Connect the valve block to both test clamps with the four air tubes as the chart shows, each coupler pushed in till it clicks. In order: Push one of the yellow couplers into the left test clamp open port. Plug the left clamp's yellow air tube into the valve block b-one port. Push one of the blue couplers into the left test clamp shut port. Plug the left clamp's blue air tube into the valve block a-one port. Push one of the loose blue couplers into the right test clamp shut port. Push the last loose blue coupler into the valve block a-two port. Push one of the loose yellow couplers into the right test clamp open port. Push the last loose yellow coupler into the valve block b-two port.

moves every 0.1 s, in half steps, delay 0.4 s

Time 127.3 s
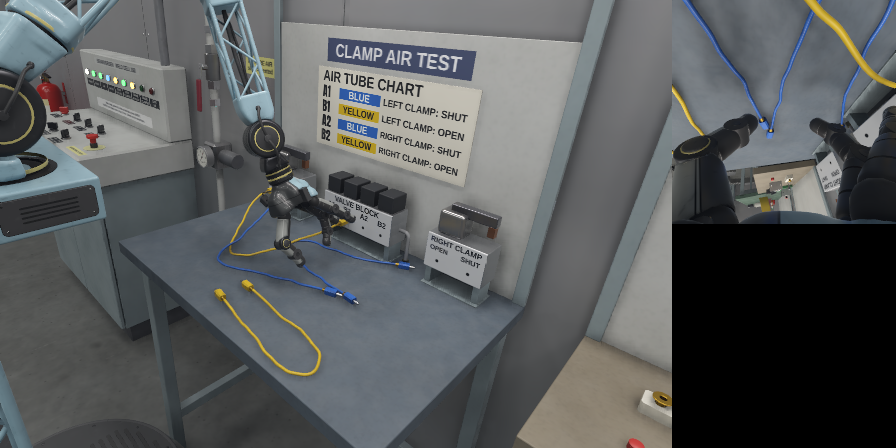C525 R495624474542590486566480572070t500452674i530624657m500546676r470624657e419457498

R496536496
R489524485
R481514475
R474506468
R472500464
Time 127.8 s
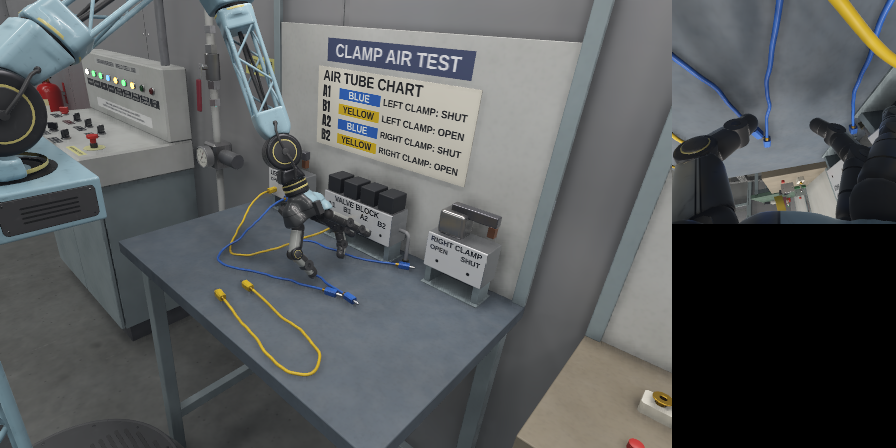C525 R500633474540590482571481568070t500452674i530624657m500546676r470624657e424467504

R472498460
R478488467
R489468479498498500500
R497456486494492502500t500502496m500497496
R497464474488482503500t500506491m500494491
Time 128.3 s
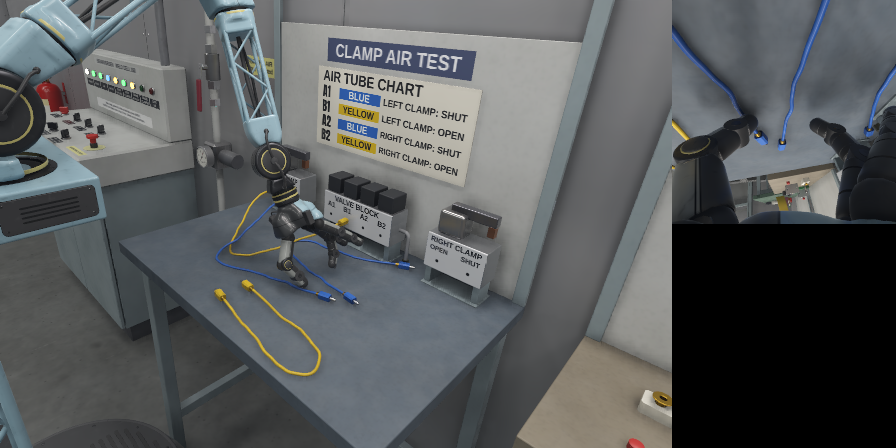C525 R494635466541590483571481568070t500452674i530624657m500546676r470624657e427466500

R493484454482474505500t500509486m500491486
R489496441480468505500t500510486m500490487
R489498449482472503500t500509491m500490492
R492498469490484503500t500506495m500491497
Rt500504498m500497499
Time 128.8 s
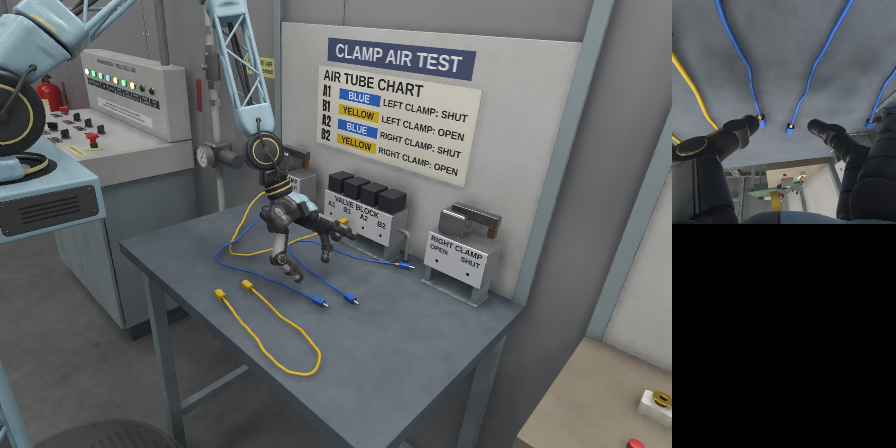C525 R491628459541589481562488577058t500458667i530624657m500539668r470624657e424460497

Rt500503501m500496500
R500500500t500497505m500498499
Rt500497504m500498500
R504508496t500504500m500498500
R519530485504506504500t500504498m500498500
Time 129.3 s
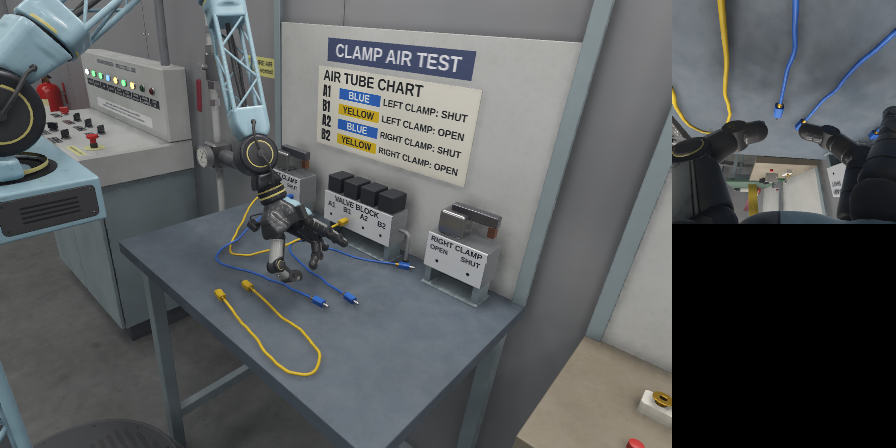C525 R490627452542588479552496586037t500468656i530624657m500529660r470624657e425461497

R529548476506510508500t500503498m500500501
R530554474506510508500t500504499m500499500
R519548485504506504500t500503498i500499501m500495498r500498501
R506538494t500499500i500501500m500499500r500499500
R502528498t500499500r500501499
